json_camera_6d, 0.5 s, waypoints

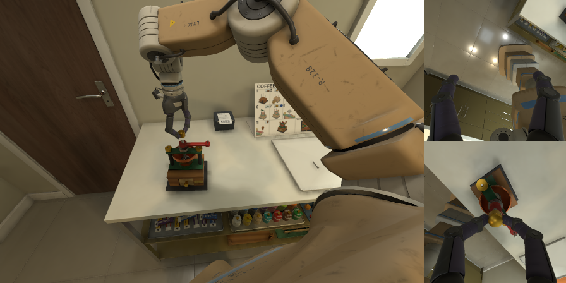R -109 -31 531, 1 74 67, 54 -57 63, 18, tips 0 -17 145, 0 17 146. L -415 121 86, 0 75 67, 81 -39 44, 126, tips 0 75 146, 0 -74 147. Base. Head -36 42. Camera 587, 0 -74 -67
{"right": {"position": [-0.109, -0.031, 0.531], "rotation": [-0.844, -0.356, 0.402, 0.537, -0.567, 0.625], "gripper": 0.018, "thumb": [0.000, -0.017, 0.145], "index": [0.000, 0.017, 0.146]}, "left": {"position": [-0.415, 0.121, 0.086], "rotation": [-0.584, -0.542, 0.604, 0.812, -0.388, 0.436], "gripper": 0.126, "thumb": [0.000, 0.075, 0.146], "index": [0.000, -0.074, 0.147]}, "base": [0.000, 0.000, 0.000], "head": [-0.623, 0.729]}

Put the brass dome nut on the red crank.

{"right": {"position": [-0.110, -0.013, 0.549], "rotation": [-0.843, -0.352, 0.407, 0.538, -0.568, 0.623], "gripper": 0.004, "thumb": [0.000, 0.002, 0.136], "index": [0.000, -0.012, 0.131]}, "left": {"position": [-0.415, 0.121, 0.086], "rotation": [-0.584, -0.542, 0.605, 0.812, -0.389, 0.436], "gripper": 0.126, "thumb": [0.000, 0.075, 0.146], "index": [0.000, -0.074, 0.147]}, "base": [0.000, 0.000, 0.000], "head": [-0.623, 0.729]}
